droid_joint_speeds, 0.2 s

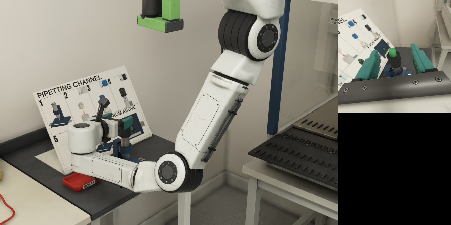R joints -84 26 76 78 -107 -75 -87, 805 49 213, 45 -88 -16, -89 -46 0, 66. Torso joints 579. Base. Camera -357 832 840, 70 -60 -40, -65 -76 0

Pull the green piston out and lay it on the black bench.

[0.22, -0.09, -0.09, -0.23, -0.08, 0.17, 0.22, 0.30, 0.000, 0.000, 0.000, 0.00]
